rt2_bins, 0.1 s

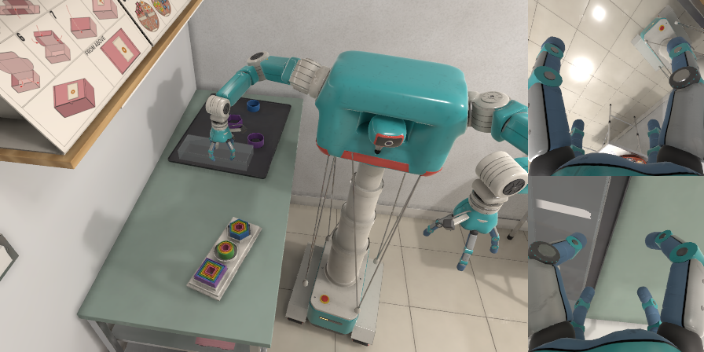R 97 -571 967, 2 1 -100, 93 -37 1, 84, tips 0 -49 123, 49 0 123, 0 49 123, -49 0 123. L 473 213 1222, 0 0 -100, 0 -100 0, 126, tips 0 73 123, 73 0 123, 0 -73 123, -73 0 123. Base. Camera 1115 -58 1929, -68 -23 -69, -32 95 1

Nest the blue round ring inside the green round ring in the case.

0 108 126 128 128 128 125 84 128 128 128 128 128 128 128 128 128 128 128 128 128 128 128 128 128 128 0 128 128 128 128 128 128 128 128 128 128 128 128 128 128 128
